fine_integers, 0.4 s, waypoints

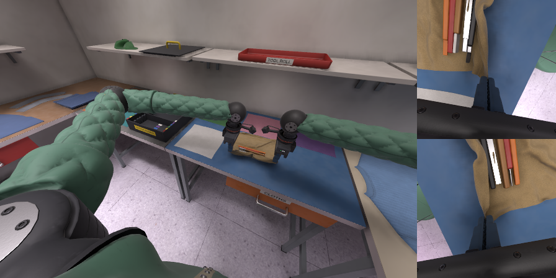R 658 -75 821, 0 0 -100, 100 -2 0, 2. L 643 139 816, 0 0 -100, -100 2 0, 1. Base. Camera 140 35 1317, 69 31 -66, 41 -91 0
65773,-7477,82099,22469,21932,38,240,64326,13892,81556,21911,-22442,-14,150,0,0,0

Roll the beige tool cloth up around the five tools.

65583,-7667,83354,22562,21835,7,0,65747,15520,83384,21900,-22520,73,0,2,-5,-5
